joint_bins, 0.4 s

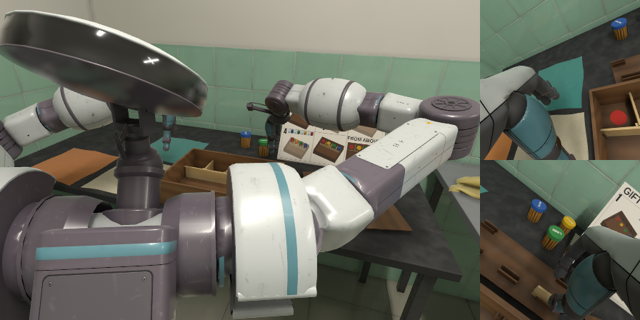R joints -23 116 66 112 68 -70 68, 785 -342 896, 1 1 -100, 97 -26 1, 28, tips 21 34 153, 30 82 155, 6 82 155. L joints 127 36 -70 113 59 -97 70, 758 39 947, 0 0 -100, -100 0 0, 119, tips 22 14 152, 30 -130 154, 6 -130 154. Torso joints 226. Base. Camera -237 -115 1334, 90 -9 -43, -9 -100 3

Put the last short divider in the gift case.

122 131 120 128 115 124 155 61 128 128 128 128 128 128 128 128 128 128 128 128 128 128 128 128 255 128 128 128 128 128 128 128 128 128 128 128 128 128
